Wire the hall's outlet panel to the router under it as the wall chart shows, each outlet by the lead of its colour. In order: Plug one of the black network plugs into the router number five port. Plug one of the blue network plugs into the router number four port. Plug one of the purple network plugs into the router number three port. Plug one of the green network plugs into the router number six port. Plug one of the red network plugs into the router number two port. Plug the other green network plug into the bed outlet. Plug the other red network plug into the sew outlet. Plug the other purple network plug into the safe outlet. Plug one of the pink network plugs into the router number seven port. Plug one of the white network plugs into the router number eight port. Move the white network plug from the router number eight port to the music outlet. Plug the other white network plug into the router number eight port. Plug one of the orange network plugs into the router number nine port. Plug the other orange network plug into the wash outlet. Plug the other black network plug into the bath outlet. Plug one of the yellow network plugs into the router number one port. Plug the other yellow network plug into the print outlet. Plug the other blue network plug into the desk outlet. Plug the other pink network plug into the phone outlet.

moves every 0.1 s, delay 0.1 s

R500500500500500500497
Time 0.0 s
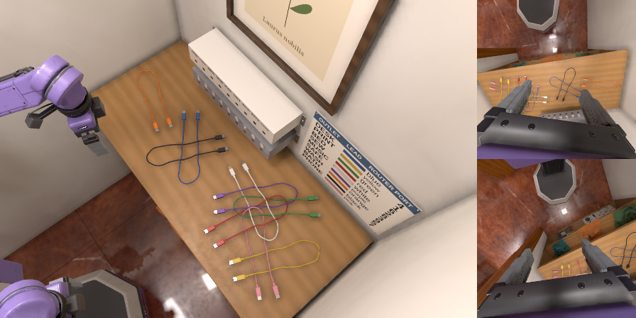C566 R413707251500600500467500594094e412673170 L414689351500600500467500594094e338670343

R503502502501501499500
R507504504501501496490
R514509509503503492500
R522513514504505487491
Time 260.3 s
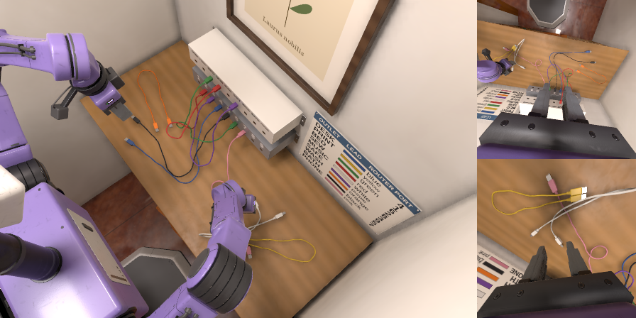C566 R510769326527595513404525516039e491653264 L432674359513599510438500578027e352653379

R547493507521544499500e493499506
R543492506520540499500e493499506
R538491505519535499500e493498505
R533491504517530500500e494498505
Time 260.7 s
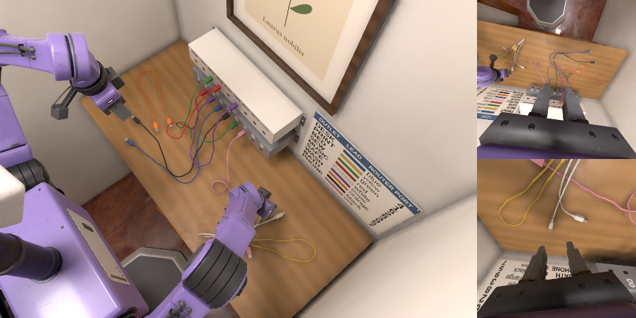C566 R526767328537591519428515567039e489653266 L432674359513599510438500578027e352653379

R527491503515524500500e495498504
R521492502512518500500e496498503
R513495501508511500500
R507497500504506500500
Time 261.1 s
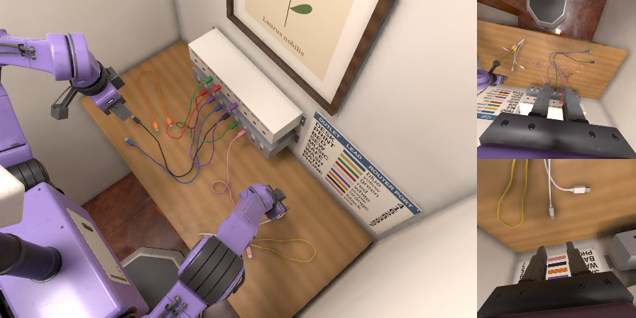C566 R535764329543587523450502587039e488653267 L432674359513599510438500578027e352653379

R502499500
hold
hold
R500500500
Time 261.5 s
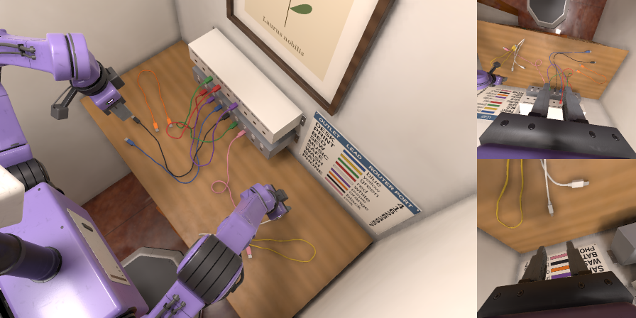C566 R536764329544587523453500588039e487652268 L432674359513599510438500578027e352653379

hold
R500502500 L500502500
R500508500e500508499 L500508500e500509500
R500517500e500517499 L500516500e500518500
R500525500e500525500 L500525500e500526500
R500531500e499528503 L500531500e499529501
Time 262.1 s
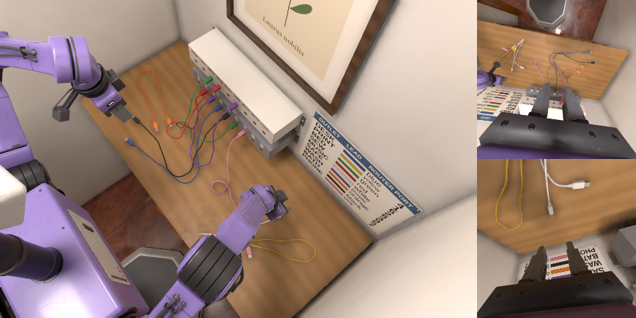C566 R536766329544587523453500588039e487655268 L432676359513599510438500578027e352655380

R500531500e499529504 L500532500e499529502
R500528500e499527502 L500528500e499527501
R500525500e500525500 L500526500e500526500
R500525500e500525500 L500525499e500525500
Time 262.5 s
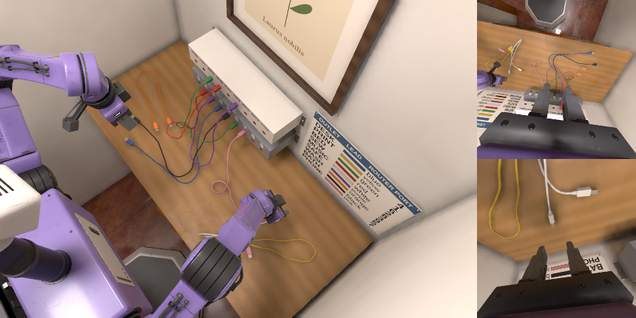C566 R536777329544587523453500588039e487665269 L432687359513599510438500578027e352665380

R500525500e500525500 L500525499e500525500
R500524500e500525500 L500524500e500525500
R500521500e500523497 L500521500e500524499
R500515500e501518495 L500515500e501519498
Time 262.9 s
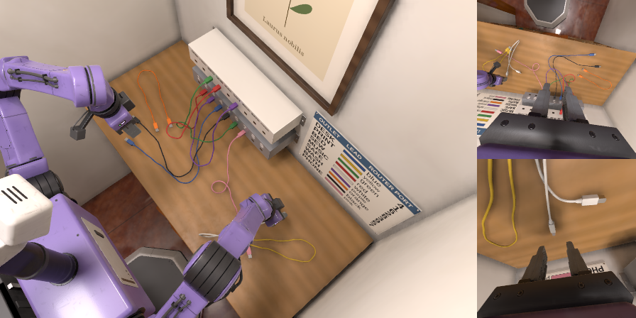C566 R537786329544587523453500588039e487674269 L432696359513599510438500578027e352674380

Re501510496
hold
hold
hold
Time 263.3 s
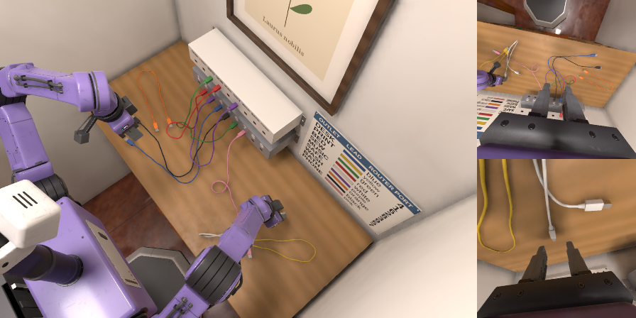C566 R537790329544587524453500588039e487679267 L432700359513599510438500578027e352679379

hold
R500502499
R500504498500500500496
R500507497500501500500
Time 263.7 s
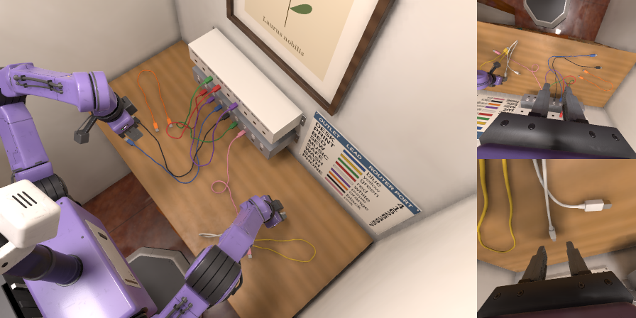C566 R537790329544587523453500588039e487679268 L432700359513599510438500578027e352679380

R500509497500501500496
R500513498500501500500
R500517498500501500500
R500521498
